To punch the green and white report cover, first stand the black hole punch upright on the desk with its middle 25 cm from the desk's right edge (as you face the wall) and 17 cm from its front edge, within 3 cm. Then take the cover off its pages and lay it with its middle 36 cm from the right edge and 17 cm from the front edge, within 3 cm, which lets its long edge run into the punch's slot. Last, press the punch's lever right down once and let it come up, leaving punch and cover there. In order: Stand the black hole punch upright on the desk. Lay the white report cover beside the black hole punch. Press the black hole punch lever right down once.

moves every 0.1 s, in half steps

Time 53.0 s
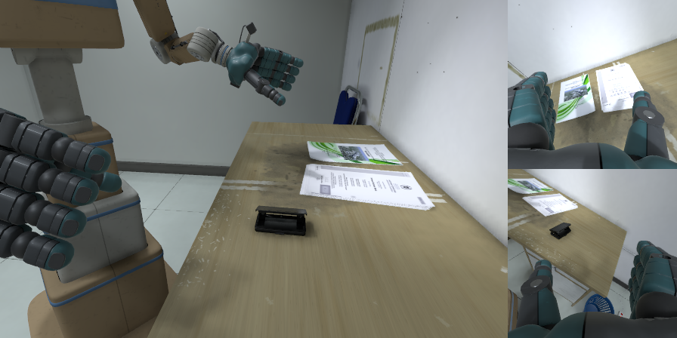C524 R452537322589543515530467410156t500404681i543593684m514593684r486593684l457593684e334516370 L522525462590540483471526408157t500597680i543407683m514407683r486407683l457407683e417499542

R498496500 L498496500t500499500i500501500m500501500r500501500l500501500
L496498496502500500500t500494500i500506500m500506500r500506500l500506500
L496500490506502500500t500488500i500512500m500512500r500512500l500512500
R496498500 L495504484512504499500t500488500i500512500m500512500r500512500l500512500
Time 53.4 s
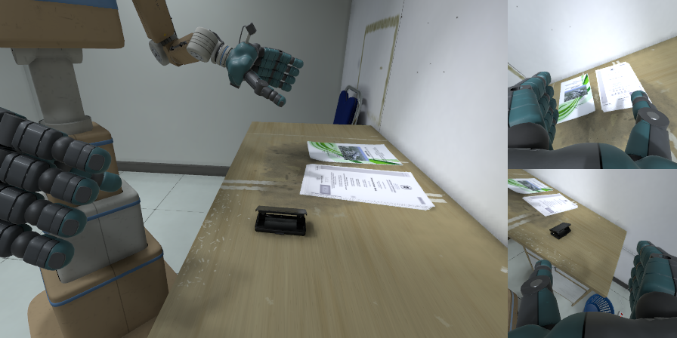C524 R452537321589543515530468410156t500404681i543593684m514593684r486593684l457593684e335516370 L522525460590540483470529409148t500589681i543415684m514415684r486415684l457415684e416500540

L495508480514506501500t500490500i500511500m500511500r500511500l500511500
L493512476518506501500t500490499i500511500m500511500r500511500l500511500
L493514472520508503500t500490500i500511500m500511500r500511500l500511500
L492518466524512503500t500490500i500511500m500511500r500511500l500511500
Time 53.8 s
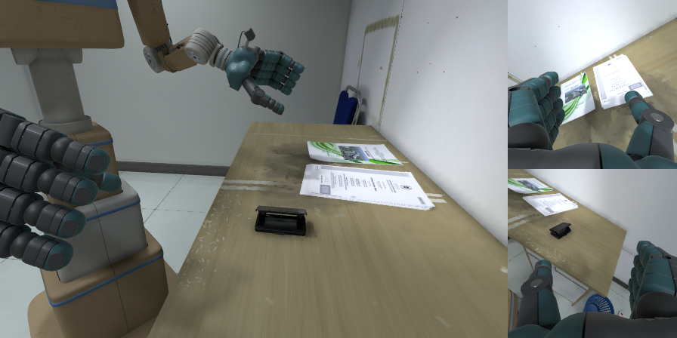C524 R452537321589543515530467410156t500404681i543593684m514593684r486593684l457593684e334516370 L521529454589544485465541416123t500577681i543429684m514429684r486429684l457429684e413507531

L494520460530516505500t500490500i500511500m500511500r500511500l500511500
L494522458534518504500t500490500i500511500m500511500r500511500l500511500
L492522454534520504500t500490500i500511500m500511500r500511500l500511500
L490524454534522504500t500490500i500511500m500511500r500511500l500511500
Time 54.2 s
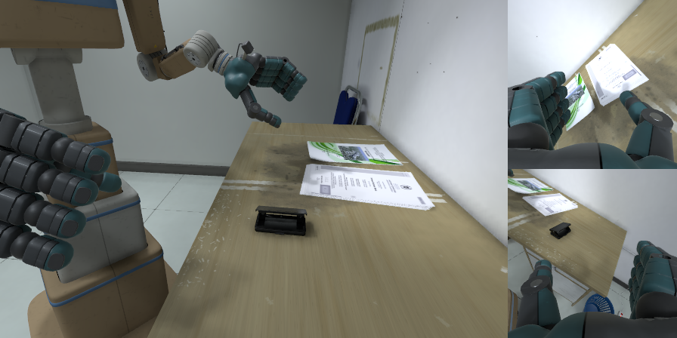C524 R452537321589543515530467410156t500404681i543593684m514593684r486593684l457593684e334516370 L520535445585550485453560435100t500567681i543442684m514442684r486442684l457442684e411513518

L490522454534524504500t500490500i500511500m500511500r500511500l500511500
L490522454536526504500t500490500i500505500m500505500r500505500l500505500
L490522452536528504500t500490500i500505500m500505500r500505500l500505500
L490522450536532504500t500501500i500500499m500500499r500500499l500500499
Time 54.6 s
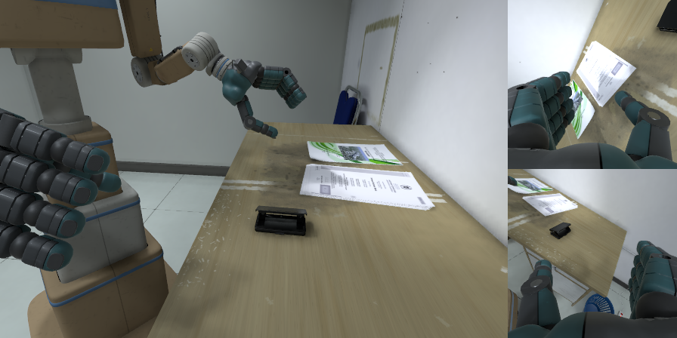C524 R452537321589543515530467410156t500404681i543593684m514593684r486593684l457593684e334516371 L519540434581557483441573464082t500558681i543450684m514450684r486450684l457450684e409518506

L490522450536532504500t500495499i500504499m500504499r500504499l500504499
L488522451538534504500t500499499i500502500m500502500r500502500l500502500
L488520449536536502500t500496499
L486522447536538502500t500495499
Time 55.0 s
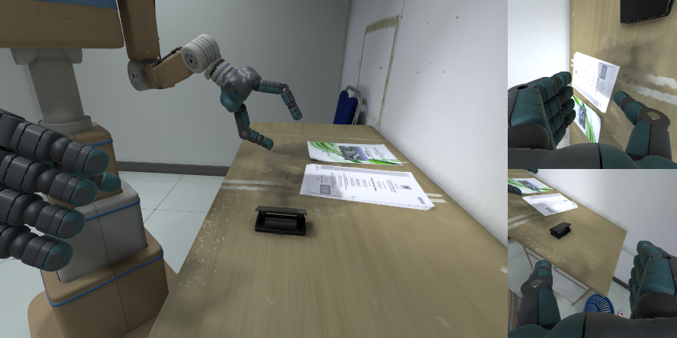C524 R452537321589543515530468410156t500404681i543593684m514593684r486593684l457593684e334516371 L516546423575563480436577502078t500555680i543452684m514452684r486452684l457452684e410520496

L486522449536538502500t500494500i500503500m500503500r500503500l500503500
L486520447536540502500t500486499i500506499m500506499r500506499l500506499
L485520445536542502500t500498500i500501500m500501500r500501500l500501500
L485518445536542500500i500498500m500498500r500498500l500498500
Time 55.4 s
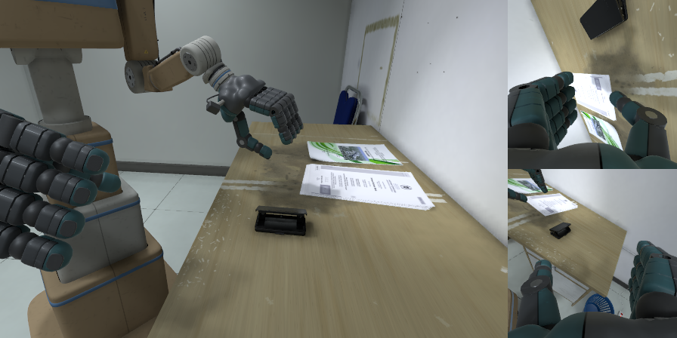C524 R452537321589543515530468410156t500404681i543593684m514593684r486593684l457593684e334516371 L513551410568570478442570542068t500548680i543455683m514455683r486455683l457455683e412521485

L485518445534544500500
L484518447534546500500
L483518445534548498500
L483516443532548499500
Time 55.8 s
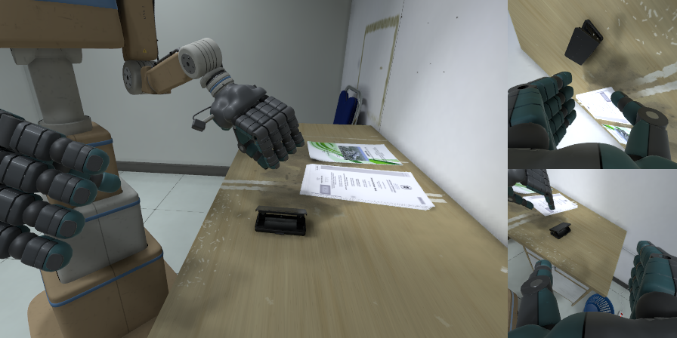C524 R452537321589543515530468410156t500404681i543593684m514593684r486593684l457593684e334516371 L510556398560576475464554576072t500551680i543452683m514452683r486452683l457452683e414521476

L481516445532548499500
L482514449528546499500
L484512453526544499500
L486508459522538499500
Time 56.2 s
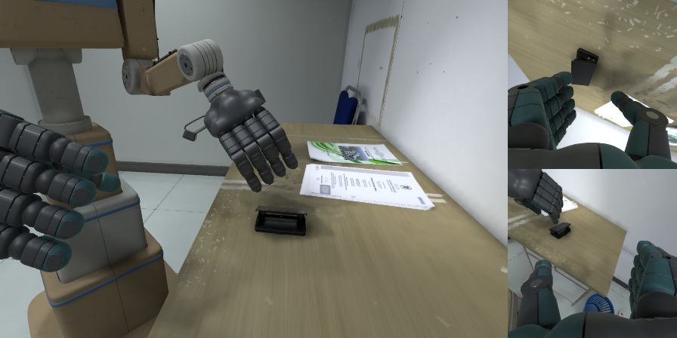C524 R452537321589543515530468410156t500404681i543593684m514593684r486593684l457593684e334516371 L507560386552581473494535593073t500551680i543452683m514452683r486452683l457452683e417520467

L486506465518534499500
L489506472516528497500
L491504476512524497500
L493502486508514500500
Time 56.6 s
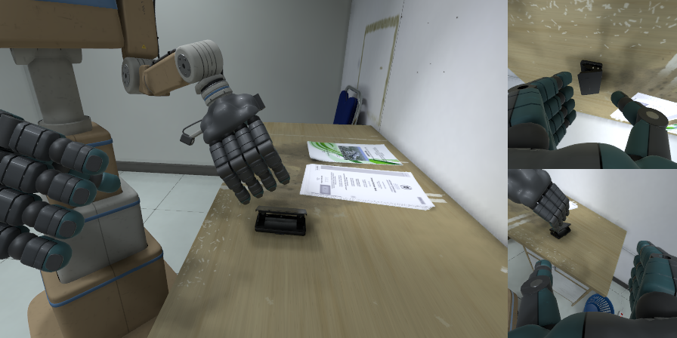C524 R451537321589543515530468410156t500404681i543593684m514593684r486593684l457593684e334516371 L504562380548583472513524596073t500551680i543452683m514452683r486452683l457452683e419519462

hold
hold
L498496502498500500500
hold
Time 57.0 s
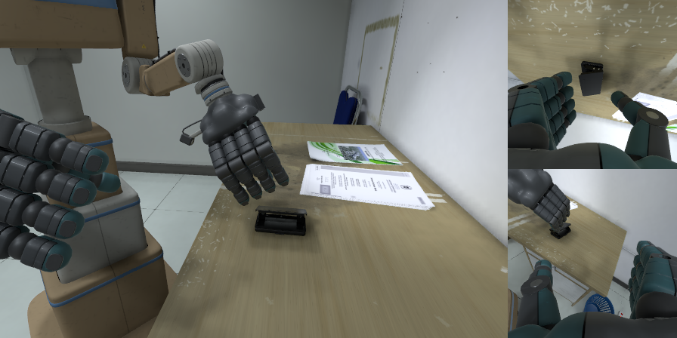C524 R451537321589543515530468410156t500404681i543593684m514593684r486593684l457593684e334516371 L504562379548583472514524596073t500551680i543452683m514452683r486452683l457452683e420519461

L500500502
L508516498500502500500
L516530491498504500500
L522538489
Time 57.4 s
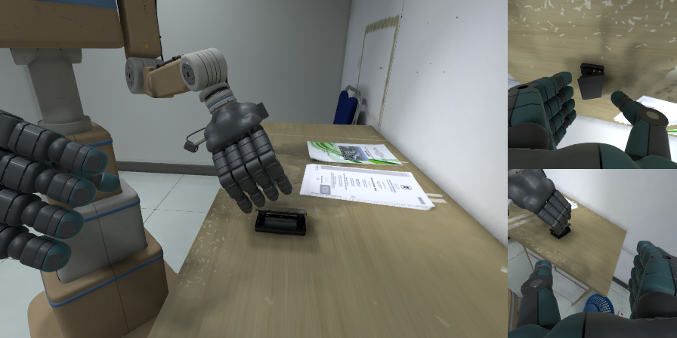C524 R451537321589543515530468410156t500404681i543593684m514593684r486593684l457593684e334516371 L506567378548583471516524596073t500551680i543452683m514452683r486452683l457452683e422519462

L522538489
L522534489
L518530489
L514522491
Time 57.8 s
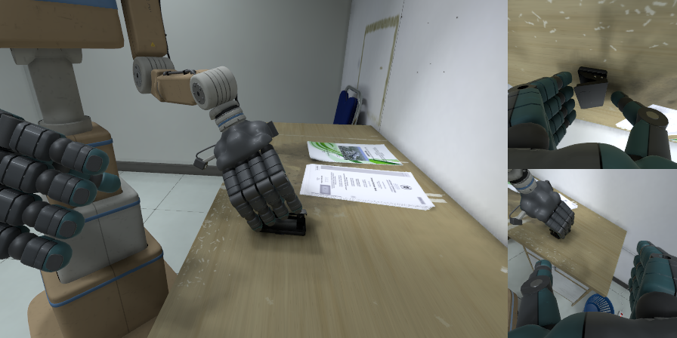C524 R452537321589543515530468410156t500404681i543593684m514593684r486593684l457593684e334516371 L511575375547583471515525596073t500551680i543452683m514452683r486452683l457452683e428518460

L510514496
L504506500
hold
hold
hold
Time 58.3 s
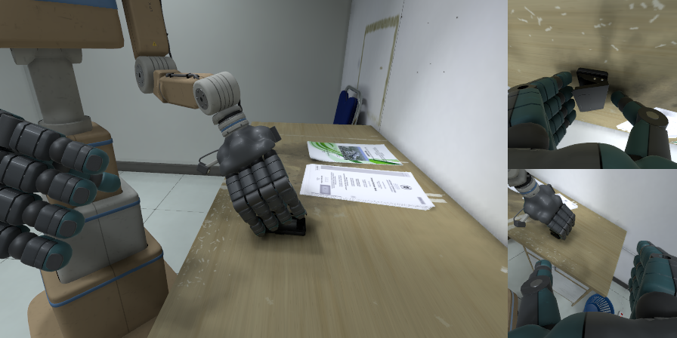C524 R452537321589543515530468410156t500404681i543593684m514593684r486593684l457593684e334516371 L512576375547583471516525596073t500551680i543452683m514452683r486452683l457452683e430518460

hold
L498496502
L498494502
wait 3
L498500500
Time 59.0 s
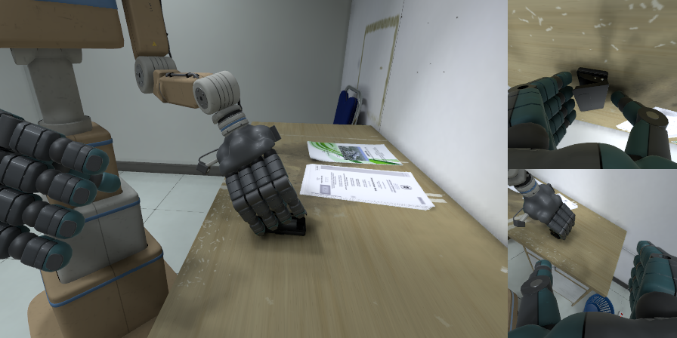C524 R452537321589543515530468410156t500404681i543593684m514593684r486593684l457593684e334516371 L512576375547583471516525596073t500551680i543452683m514452683r486452683l457452683e430518460

L498502500502500500500
L498504502
L498504502
L498496502
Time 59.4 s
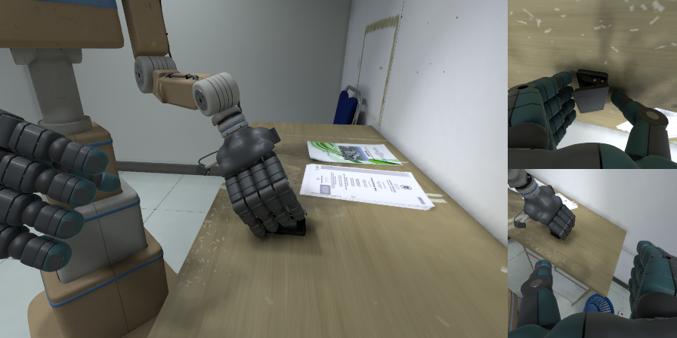C524 R451537321589543515530468410156t500404681i543593684m514593684r486593684l457593684e334516371 L512577374548583472516524596073t500551680i543452683m514452683r486452683l457452683e430517459

hold
hold
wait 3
Lt500498500i500502500m500502500r500502500l500502500
Lt500495500i500505500m500505500r500505500l500505500
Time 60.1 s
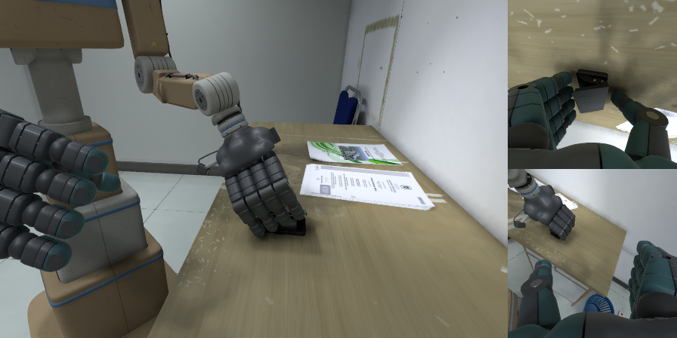C524 R452537321589543515530468410156t500404681i543593684m514593684r486593684l457593684e334516371 L512577374547583471516524596072t500551680i543453683m514453683r486453683l457453683e430517460

hold
Lt500495500i500505500m500505500r500505500l500505500
Lt500495500i500505500m500505500r500505500l500505500
Lt500495500i500505500m500505500r500505500l500505500
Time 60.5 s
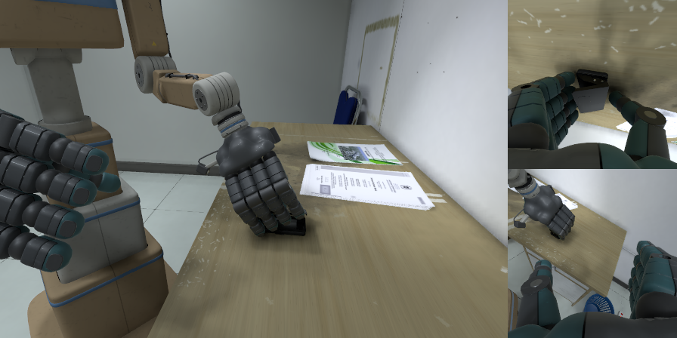C524 R452537321589543515530468410156t500404681i543593684m514593684r486593684l457593684e334516371 L512577374547583471516524596062t500546680i543458683m514458683r486458683l457458683e430517460

Lt500495500i500505500m500505500r500505500l500505500
L498494502t500495500i500505500m500505500r500499500l500505500
Lt500495500i500505500m500505500r500498500l500505500
Lt500500501i500505500m500505500l500505500
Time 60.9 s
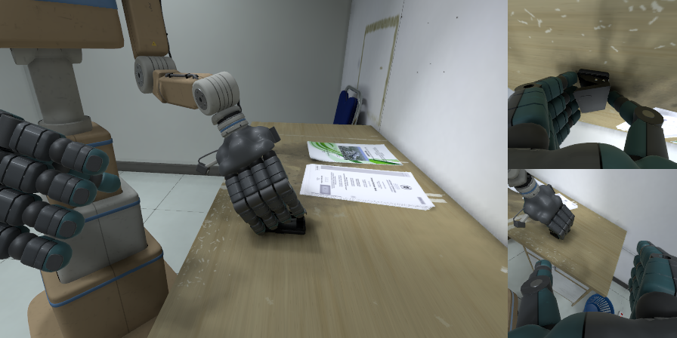C524 R452537321589543515530468410156t500404681i543593684m514593684r486593684l457593684e334516371 L512577375547583471516524596054t500542680i543463684m514463684r486462684l457463684e429518460

Lt500501500i500505500m500505500l500505500
Li500505500m500505500l500505500
Li500505500m500505500l500505500
Li500505500m500505500l500505500
L500494502i500505500m500505500l500505500
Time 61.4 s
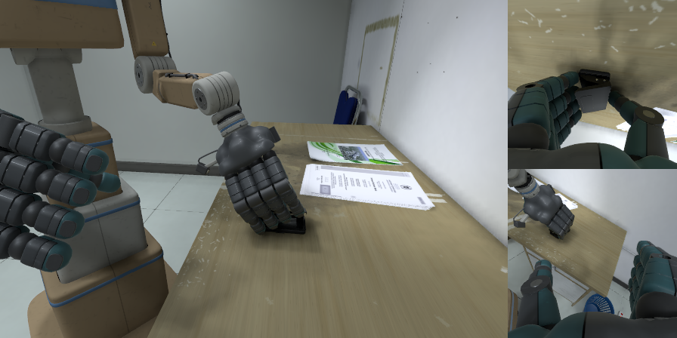C524 R452537321589543515530468410156t500404681i543593684m514593684r486593684l457593684e334516371 L512577374547583471516524596053t500544680i543465684m514465684r486465684l457465684e429518460

L500478500i500506500m500506500l500506500
L500462492
L496464464498502500500t500499500i500506500m500506500l500506500
L495478436500504500500
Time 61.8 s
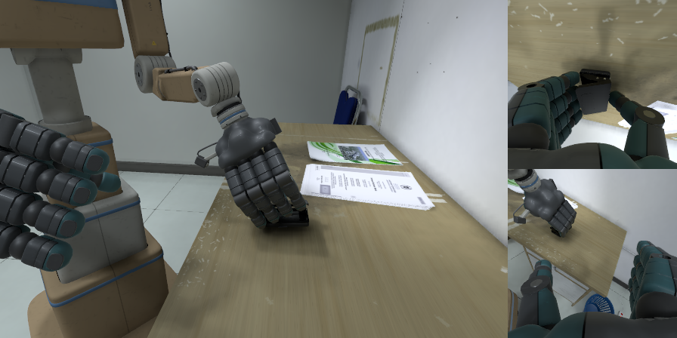C524 R452537321589543515530468410156t500404681i543593684m514593684r486593684l457593684e334516371 L512572373547583471516524596053t500545680i543466684m514466684r486466684l457466684e430517457

L496490422t500499500i500506500m500506500l500506500
L498492418500504498500
L496494424t500499500i500506500m500506500l500506500
L495496438i500507499m500507499l500507499
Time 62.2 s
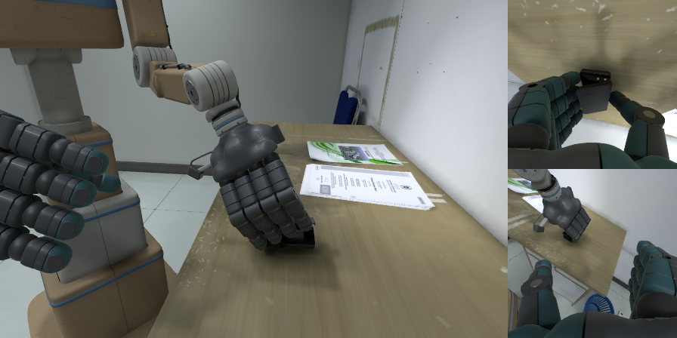C524 R452537321589543515530468410156t500404681i543593684m514593684r486593684l457593684e334516371 L511571353547583470519524595053t500546681i543467684m514467684r486467684l457467684e435511443

L496508462498502500500t500499499
L497520486
L500516500t500499500
Lt500499500
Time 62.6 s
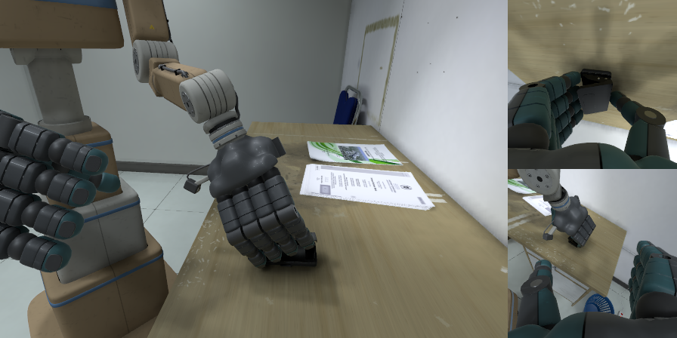C524 R451537321589543515530468410156t500404681i543593684m514593684r486593684l457593684e334516371 L511574348547583470519524595053t500547680i543468684m514469684r486468684l457469684e437508439

Lt500499500
Lt500497500i500502500m500502500r500502500l500502500
Lt500490499i500504499m500504499r500504499l500504499
L498496502t500484497i500507498m500507498r500506498l500507498
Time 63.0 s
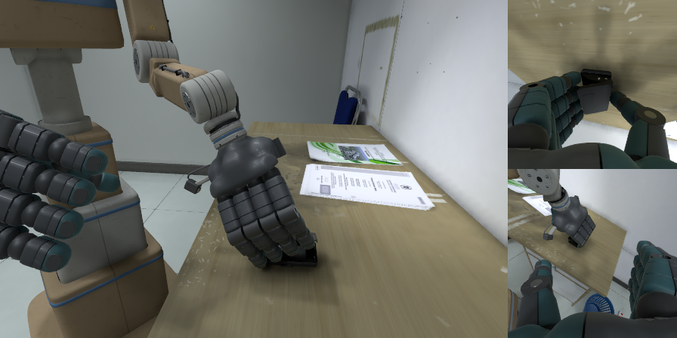C524 R451537321589543515530468410156t500404681i543593684m514593684r486593684l457593684e334516371 L511574348546583469520524595052t500547680i543469684m514469684r486469684l457469684e437508439

L498496502500504500500t500482496i500507498m500507498r500507498l500507498
L500498502500510500500i500508498m500508498r500508498l500508498
L502500502500514500500
L502502502500512500500t500484497
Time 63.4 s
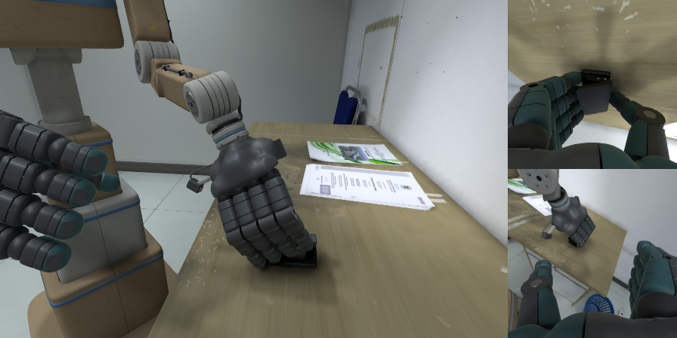C524 R451537321589543515530468410156t500404681i543593684m514593684r486593684l457593684e334516371 L511575348544583467525524594049t500545680i543470683m514470683r486470683l457470683e438509440

L502502502500508500500
L500504504
L498504502
L498508502
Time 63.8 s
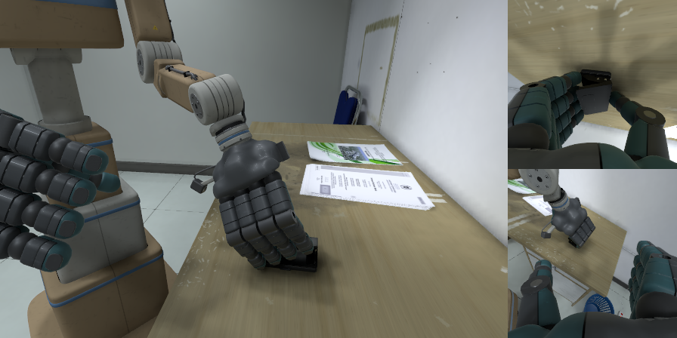C524 R451537321589543515530468410156t500404681i543593684m514593684r486593684l457593684e334516371 L512576347543583465529524593049t500545680i543470683m514470683r486470683l457470683e439508441

L498496504
hold
hold
L498496502
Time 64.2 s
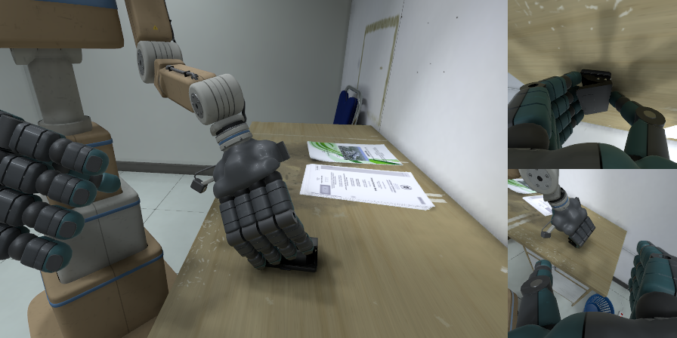C524 R452537321589543515530468410156t500404681i543593684m514593684r486593684l457593684e334516371 L512576347543583465529524593049t500545680i543470683m514470683r486470683l457470683e439508441

hold
hold
Lt500487498i500506499m500506499r500506499l500506499
L498498502t500495499i500502499m500502499r500502499l500502499
Lt500501500i500499500m500499500r500499500l500499500
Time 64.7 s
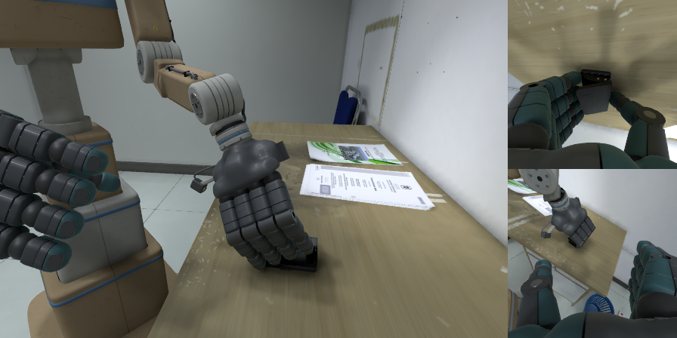C524 R451537321589543515530468410156t500404681i543593684m514593684r486593684l457593684e334516371 L511576347543583465529524593050t500545680i543469684m514470684r486469684l457470684e439508441

Lt500501500i500499500m500499500r500499500l500499500
Lt500502500i500498500m500498500r500498500l500498500
Lt500502500i500498500m500498500r500498500l500498500
Lt500505500i500494500m500494500r500494500l500494500
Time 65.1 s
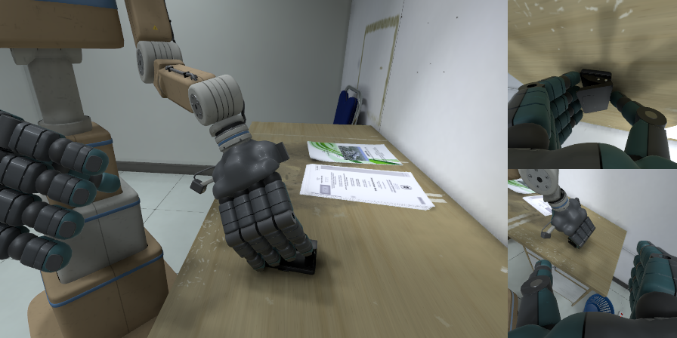C524 R452537321589543515530468410156t500404681i543593684m514593684r486593684l457593684e334516371 L511576347543583465529524593055t500548680i543467684m514467684r486467684l457467684e439509441

Lt500509500i500487500m500487500r500485500l500487500
Lr500487500
Lt500504501r500491500
Lt500500501r500497500
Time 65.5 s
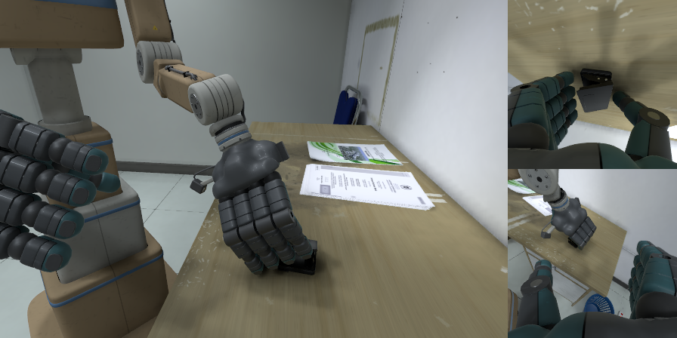C524 R451537321589543515530468410156t500404681i543593684m514593684r486593684l457593684e334516371 L511576347543583465529524593074t500554680i543455684m514455684r486455684l457455684e439509441

Lt500497500
L498494502t500496500i500499500m500499500r500499500l500499500
Lt500496500
hold
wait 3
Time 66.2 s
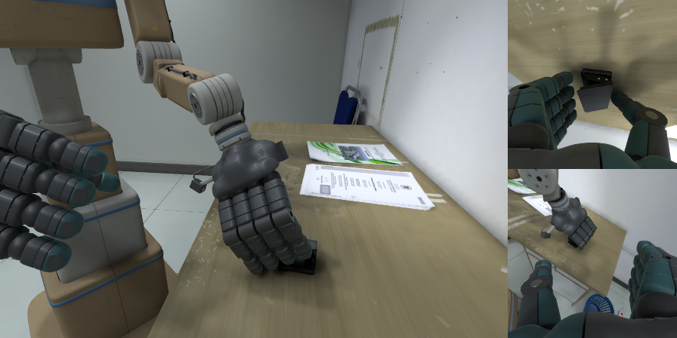C524 R451537321589543515530468410156t500404681i543593684m514593684r486593684l457593684e334516371 L511576347543583465529524593071t500550681i543454684m514454684r486454684l457454684e439509441

L500496504
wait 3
L500498504t500495500i500505500m500505500r500505500l500505500
hold
L498500502t500495500i500505500m500505500r500505500l500505500
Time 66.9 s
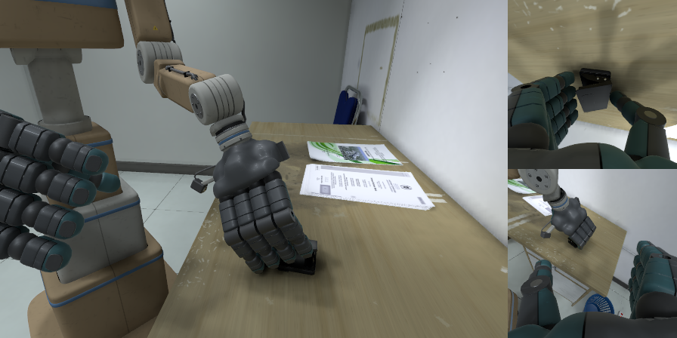C524 R451537321589543515530468410156t500404681i543593684m514593684r486593684l457593684e334516371 L512576348543583465529524593064t500547681i543458684m514458684r486458684l457458684e439509441

Lt500495500i500505500m500505500r500505500l500505500
Lt500495500i500505500m500505500r500505500l500505500
Lt500495500i500505500m500505500r500505500l500505500
Lt500495500i500505500m500505500r500505500l500505500
